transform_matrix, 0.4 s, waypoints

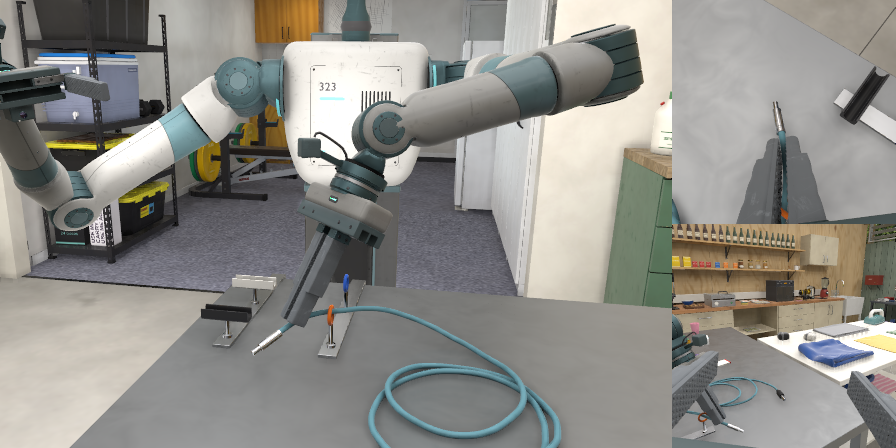R 581 -409 321, 69 72 -7, 70 -70 -14, 128. L 661 -86 62, 27 -42 -87, -82 -57 2, 6. Camera 1343 -31 365, -97 -1 -26, -1 100 1
right matrix: 0.151 0.705 0.693 0.581 -0.049 -0.695 0.717 -0.409 0.987 -0.143 -0.070 0.321; gripper: 0.128
left matrix: 0.508 -0.819 0.267 0.661 -0.705 -0.573 -0.418 -0.086 0.495 0.024 -0.868 0.062; gripper: 0.006

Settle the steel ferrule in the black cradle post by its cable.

right matrix: 0.150 0.705 0.694 0.582 -0.048 -0.695 0.717 -0.408 0.987 -0.141 -0.070 0.321
left matrix: 0.236 -0.959 0.157 0.651 -0.775 -0.283 -0.566 -0.101 0.587 0.012 -0.810 0.072; gripper: 0.000
